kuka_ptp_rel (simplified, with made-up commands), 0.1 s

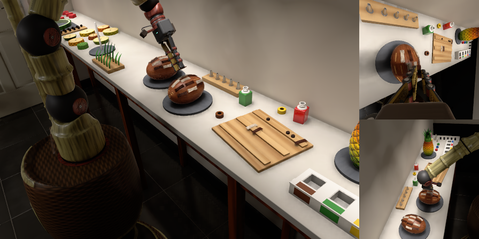R joints -33 -2 31 97 -35 73 42, 481 112 1027, 12 -58 -81, 8 -80 59, 11. Torso joints 129. Base. Camera 48 -921 1510, 30 77 -55, 90 -43 -11

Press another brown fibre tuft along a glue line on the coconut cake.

PTP_REL {A1 -1.45, A2 1.31, A3 0.45, A4 -0.65, A5 -0.24, A6 -0.14, A7 1.27}
GRIP(8.9)
